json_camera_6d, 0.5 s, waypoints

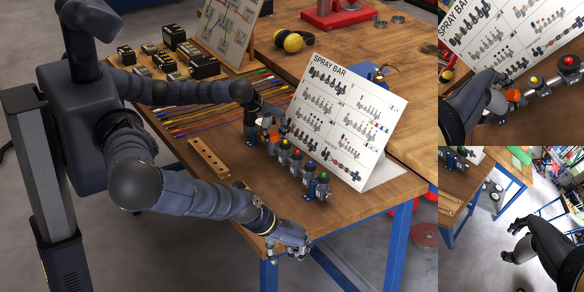R 159 260 1418, 6 83 56, 96 -20 21, 48, tips 15 15 125, 24 78 125, 6 78 126, -10 40 66, -21 39 59. L 176 -31 1936, 7 83 55, -85 34 -40, 27, tips 14 -25 124, 24 -67 124, 6 -67 124, -11 -43 56, -22 -41 51. Base. Camera 1985, -5 -83 -55
{"right": {"position": [0.159, 0.260, 1.418], "rotation": [-0.283, -0.521, 0.805, 0.958, -0.202, 0.206], "gripper": 0.048, "thumb": [0.015, 0.015, 0.125], "index": [0.024, 0.078, 0.125], "middle": [0.006, 0.078, 0.126], "ring": [-0.010, 0.040, 0.066], "little": [-0.021, 0.039, 0.059]}, "left": {"position": [0.176, -0.031, 1.936], "rotation": [0.522, 0.444, -0.728, -0.850, 0.338, -0.404], "gripper": 0.027, "thumb": [0.014, -0.025, 0.124], "index": [0.024, -0.067, 0.124], "middle": [0.006, -0.067, 0.124], "ring": [-0.011, -0.043, 0.056], "little": [-0.022, -0.041, 0.051]}, "base": [0.000, 0.000, 0.000]}

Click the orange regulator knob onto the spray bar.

{"right": {"position": [0.162, 0.260, 1.418], "rotation": [-0.283, -0.521, 0.805, 0.958, -0.199, 0.208], "gripper": 0.048, "thumb": [0.015, 0.016, 0.125], "index": [0.024, 0.077, 0.125], "middle": [0.006, 0.078, 0.126], "ring": [-0.010, 0.040, 0.066], "little": [-0.021, 0.039, 0.059]}, "left": {"position": [0.175, -0.036, 1.933], "rotation": [0.522, 0.450, -0.725, -0.852, 0.320, -0.414], "gripper": 0.013, "thumb": [0.020, -0.066, 0.106], "index": [0.021, -0.046, 0.117], "middle": [0.005, -0.048, 0.116], "ring": [-0.010, -0.043, 0.056], "little": [-0.021, -0.041, 0.052]}, "base": [0.000, 0.000, 0.000]}
